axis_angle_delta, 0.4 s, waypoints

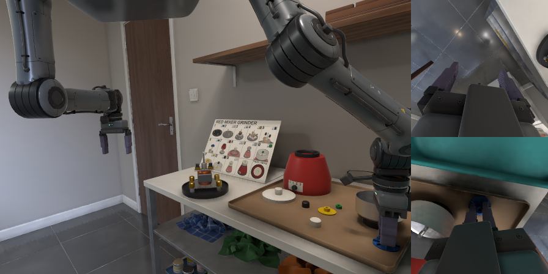R -1 -572 24, 0 0 -100, -91 42 0, 17. L 381 234 189, 0 0 -100, -15 -99 0, 94. Base. Camera -559 -178 365, 99 5 -14, 5 -100 -5

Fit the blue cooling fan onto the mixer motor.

right position: 0.1 0.0 0.5; rotation: -0.58 -0.61 -0.54 0.1; gripper: 1.2
left position: 0.0 0.0 0.0
base: 0.0 0.0 0.0
